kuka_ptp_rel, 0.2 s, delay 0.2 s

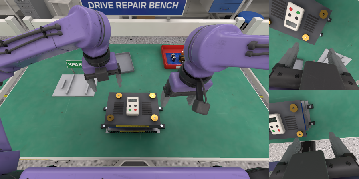R joints 153 49 58 134 -19 -95 93, 316 -139 219, 0 1 -100, 9 -100 -1, 80. L joints 102 41 102 118 -25 -130 -39, 385 101 218, 1 0 -100, -23 97 0, 80. Torso joints 717. Base. Head 0 56. Camera 121 0 572, 57 0 -82, 0 -100 0

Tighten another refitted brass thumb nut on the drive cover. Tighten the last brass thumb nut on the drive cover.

R: PTP_REL {A1 -0.85, A2 2.82, A3 -0.05, A4 -0.76, A5 -0.23, A6 -3.31, A7 -6.32}
L: PTP_REL {A1 5.31, A2 5.20, A3 -5.11, A4 2.70, A5 0.51, A6 2.29, A7 17.84}
